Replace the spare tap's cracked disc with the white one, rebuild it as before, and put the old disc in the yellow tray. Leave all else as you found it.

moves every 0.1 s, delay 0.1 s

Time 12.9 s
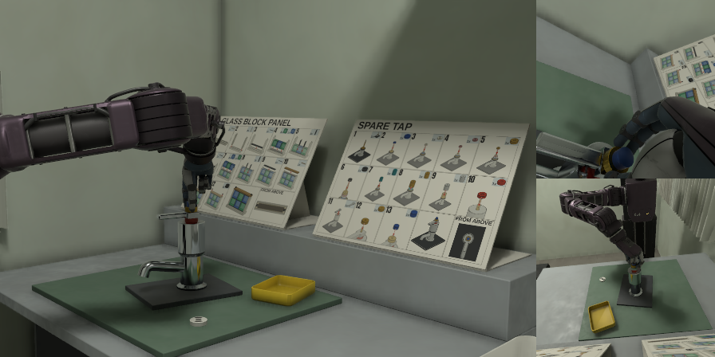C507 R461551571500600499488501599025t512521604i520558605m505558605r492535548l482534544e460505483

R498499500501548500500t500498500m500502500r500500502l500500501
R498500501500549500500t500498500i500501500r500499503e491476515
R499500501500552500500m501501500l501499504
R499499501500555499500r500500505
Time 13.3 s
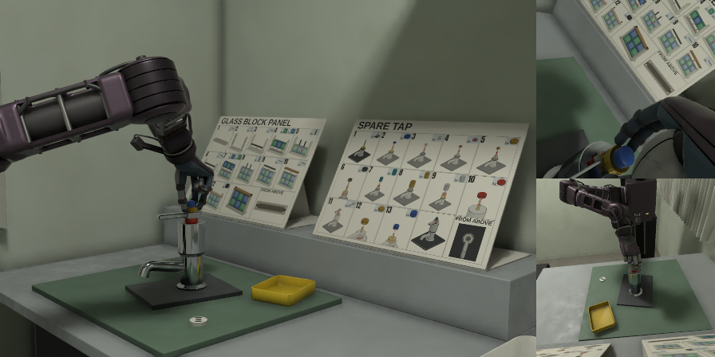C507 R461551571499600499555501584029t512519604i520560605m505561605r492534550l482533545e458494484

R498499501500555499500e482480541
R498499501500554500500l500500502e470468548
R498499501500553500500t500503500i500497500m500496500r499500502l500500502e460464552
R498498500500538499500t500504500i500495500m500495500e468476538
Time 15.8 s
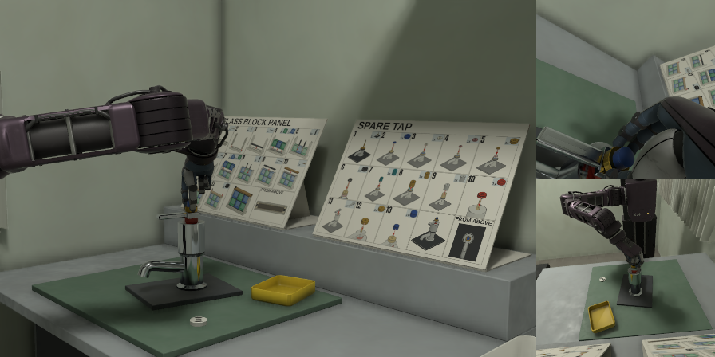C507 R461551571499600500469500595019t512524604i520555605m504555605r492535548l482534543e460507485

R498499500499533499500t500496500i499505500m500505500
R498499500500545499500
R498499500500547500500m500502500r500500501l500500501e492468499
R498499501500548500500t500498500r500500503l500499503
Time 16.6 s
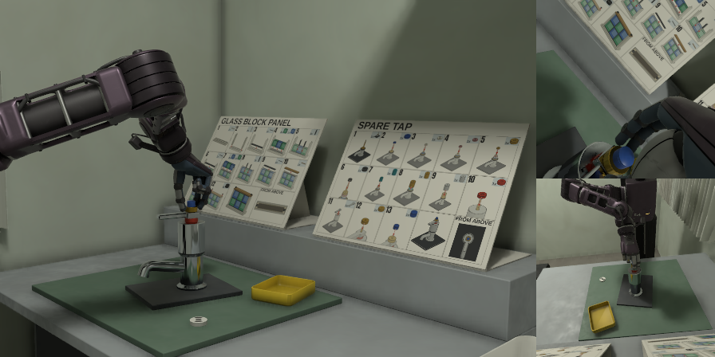C507 R461551571499600499568501573030t512518604i519561605m505561605r492533552l482533546e456491489

R498500501500555499500r500500503e466467551
R498499501500548499500t500504500i500495500m500495500r500500502l500500502e465473546
R498499500500529499500
Ri500495500m500495500
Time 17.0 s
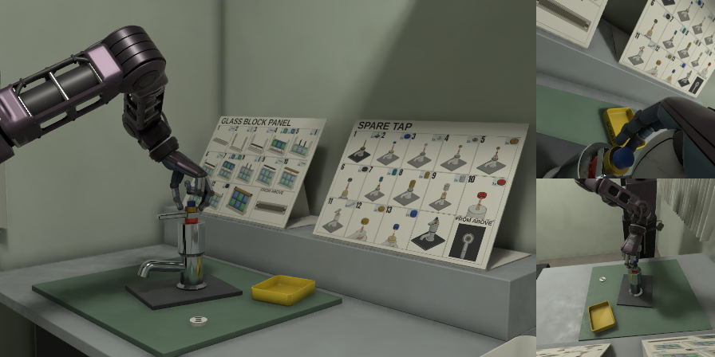C507 R461551571500600500600500507029t512519604i519560605m505560605r492534555l482533549e444481507

Rt500503501i500499500m500500499
Rt500503501m500501500
Rt500501500i500498500m500499500
Rt501506498i500494499m500495499r500500498l501500499
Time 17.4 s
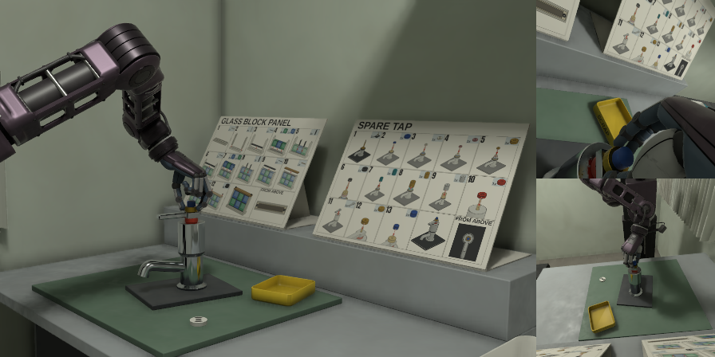C507 R461551571500600500600500497023t513522605i520557606m505557605r492534556l482533550e443480509

R499500500t501507497i499493498m500494498l501500498
Rt501509497i499493498m500494498r500500497
R498499500500485500500t501512496i499492497m500494498l501500498e504497489
R498499500500464501500i499493498r500500498l501500498
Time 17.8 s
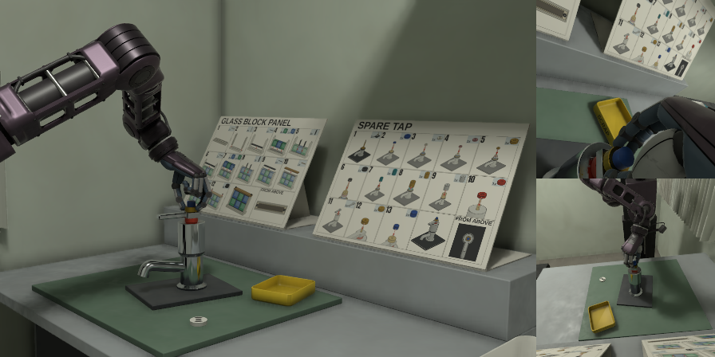C507 R461551571500600500600500497020t513523604i520555605m505555605r492534554l482533549e443480509

R498499499500450501500r500500498e525510457
R499499499500446500500r500500498l500500498
R498499500500446500500t500513496i499491497m500494498r500500498l500500498
R498499500500448500500t498515495i499490497m500494498r500500498l500500498
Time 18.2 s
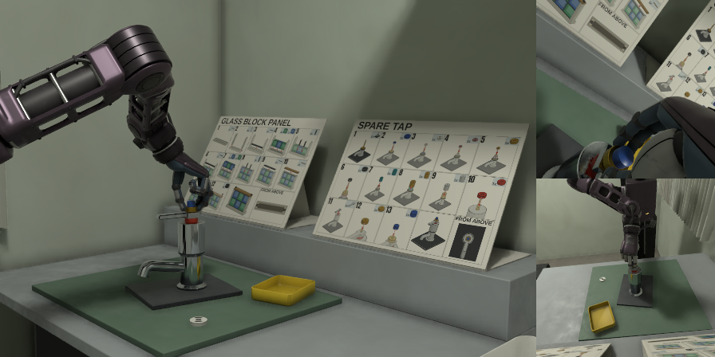C507 R461551571499600499583501556019t515524604i520555605m505555605r492534551l483533546e451483495

R498499500501450500500t500517495i498489497m500492497r500500498l500500498
R498499500501453500500r500501498e514530480
R499499500500454501500l500501499e515543488
R499499500500453501500t502517494e513549498
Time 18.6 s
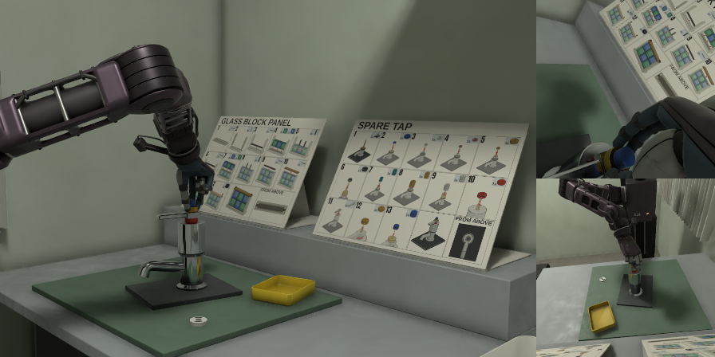C507 R461551571500600499525500597019t512524604i520555605m505555605r492534549l482533544e457492483

R499499500501454500500
R499499500501469500500t502518494r499501499l500501499
R498499500
Rt501515495i499491497m499493497
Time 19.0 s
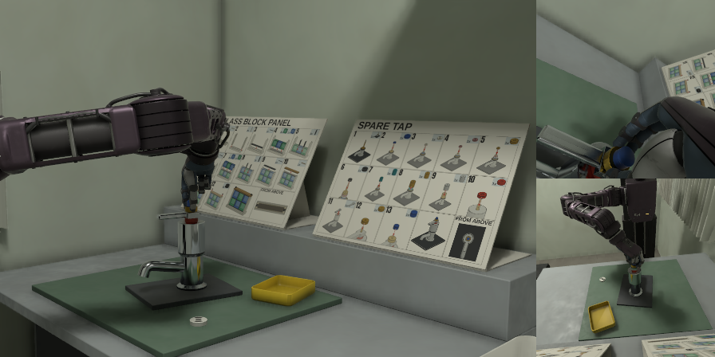C507 R461551571499600500467500594019t513524604i520555605m505555605r492535548l482534543e460507485

Rt501512497i499493498m500495498r500501499
Rt501509498i499494499m500496499
R498499500500500499500t500503500i500498500m500499500
R499498500t500499500i500501500m500501500r500499500
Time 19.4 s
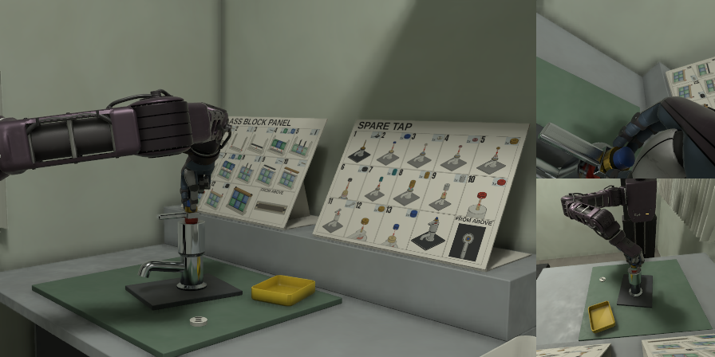C507 R461551571499600500466500594020t512523604i520555606m505555605r491536547l482535543e460508485

R499495500t500497500i500503500m500503500
R499492500500503500500t500501499i500500499m500500499
R498493500500519500500t500500499i499500500m500500499
R498497500500537499500t500501500i500501500m500499500r500500501l500500502
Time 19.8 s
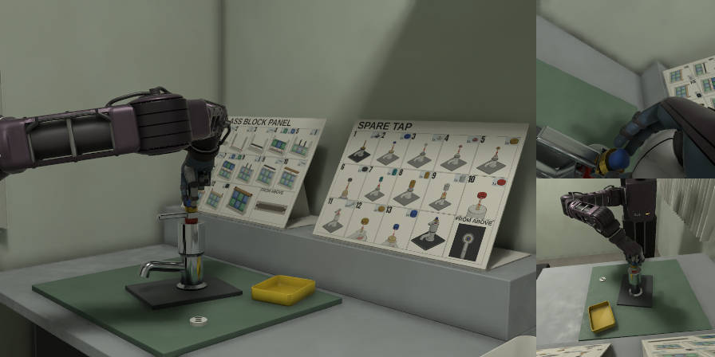C507 R462549571500600500470500595022t512522604i520556605m505557605r492535547l482535543e460507485

R498498499500546499500t500499501i500501500m500500501r500499505l500499503
R498499500500545500500t500503501i500494500m500497501r500499508l501498507
R498499501501529501500i500494500m500496501
R499498501501512500500t500505500i500494500m500495500e497491502
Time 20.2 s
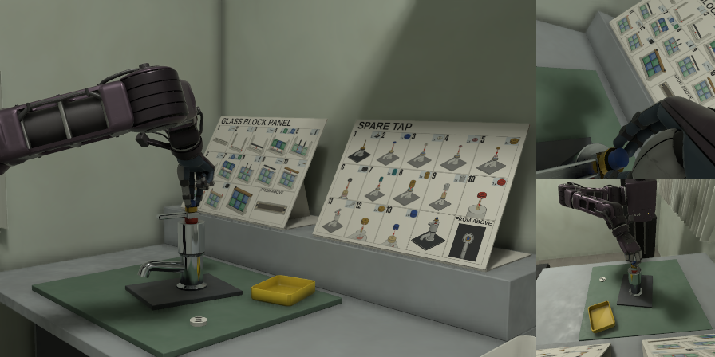C507 R461549571500600499529500596020t512523605i520554606m505555605r492534553l482533548e459498482

Rt500505500i500494500m500494500
Rt500505500i500497500m500494500
Rt500502499m500499499
Rt501506498i499496498m500497498
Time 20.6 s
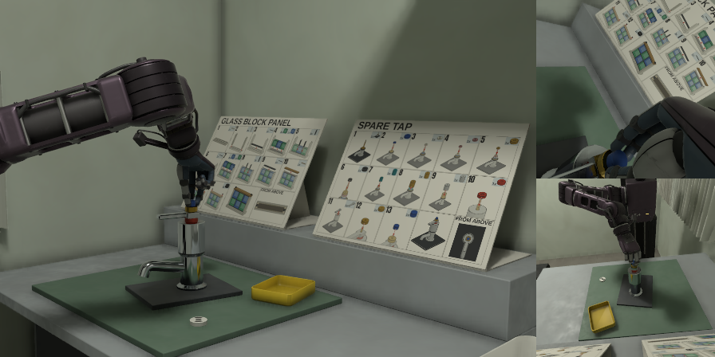C507 R461549571500600500534500594013t513526605i520551606m505551607r492534555l482533550e458495482

Rt501509497i499494498m500496497r500500497l500500498
R498498500
R498496500t501509497i499494498m500495498
R498490500r500500498l501500498
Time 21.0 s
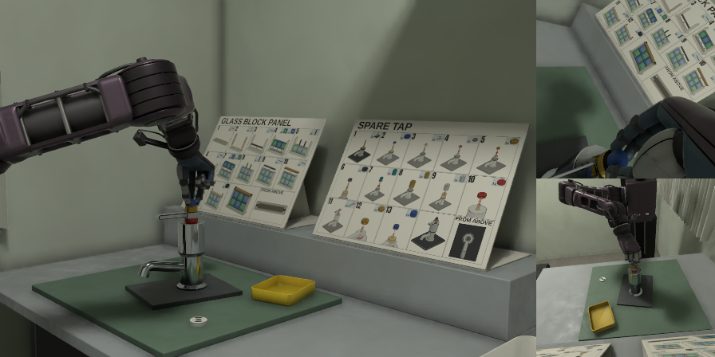C507 R461548571500600500534500594012t513527604i520550606m505551605r492534553l482533548e458495482

R497485500r500500498
R493482498500499500500
R485484496500497500500m500496499r500500498l500500498
R472492493500493500500
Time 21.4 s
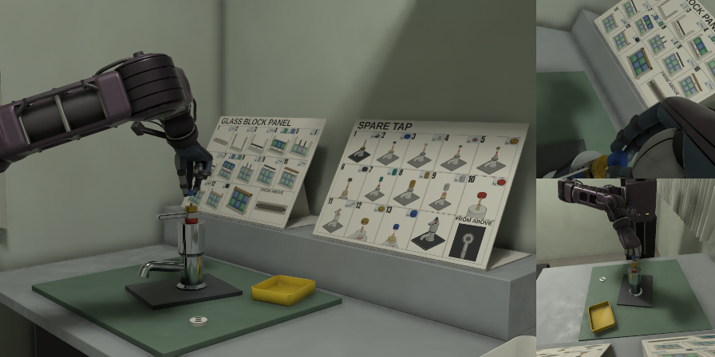C507 R460542570500600500533500595011t513527604i520550606m505550605r492534551l483533546e457493482

R461503489499491500500
R456514487499489500500r500501498l500501499e501500493
R455522488500488500500t501510497l500501499e502503496
R458529489500488501500t501512497i499494498m500495498l500501499e503509500
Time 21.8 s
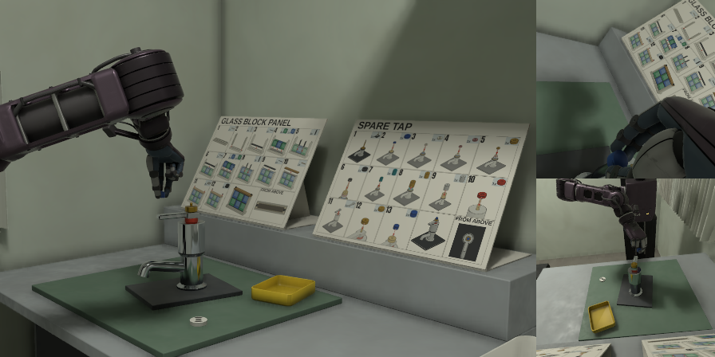C507 R444545566501600500519500598011t513527604i520550606m505551606r492534549l482533545e457492479

R460534489500488501500t501513496i498493497m499494497r500501499l500501499
R464537490500488500500
R468539491500488500500i498493498l500501499
R472543492500487501500m500495498r500501499
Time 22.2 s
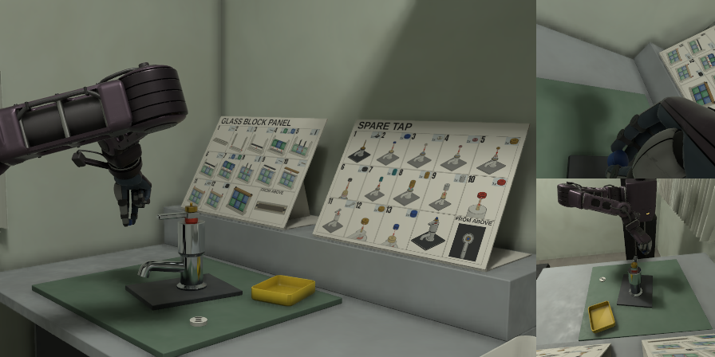C507 R429560561501600500502500600011t513527604i520550605m505550605r492535548l482535543e459497480

R476546494500487501500t501510497i499493498m501496498
R481548495500488500500t500508498i499494498m501497499e503529512
R485548496500490500500e502531510
R490544498500493500500t501509497m500496498
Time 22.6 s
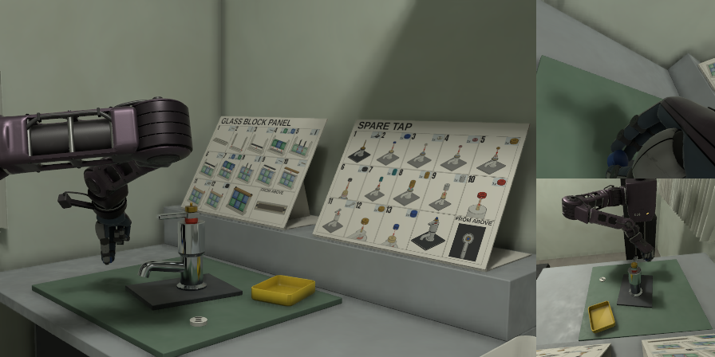C507 R420579558500600500484500599012t513527604i520550606m506551605r492536547l482535543e461510484

R495537499
R498525499
R499515500t501508498i499496499m499497499
R499507500t500503500i500499500m500499500
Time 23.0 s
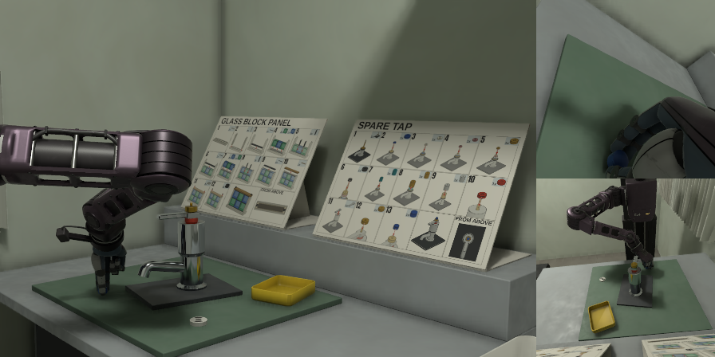C507 R418593558500600500480500598012t513527604i520550606m506551605r492536547l482535543e461521487

Rt500499500i500501500m500501500
R499500500t500497500i500503500m501503500
Rt500495500i500505500m500505500
Rt500494500i500508500m500507500r500500503l500499503
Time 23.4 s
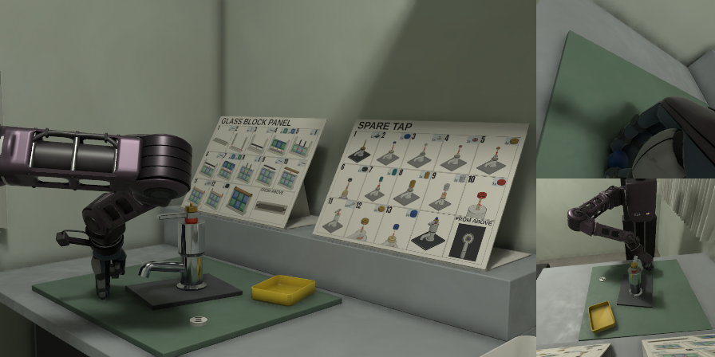C507 R418594558500600500480500598016t512524604i520552606m506553605r492536547l482535543e461523487

Rt500497500i500505500m500505500r500499503
Rm500502500r500498506l500498505
Rl500500503
Rr499500503
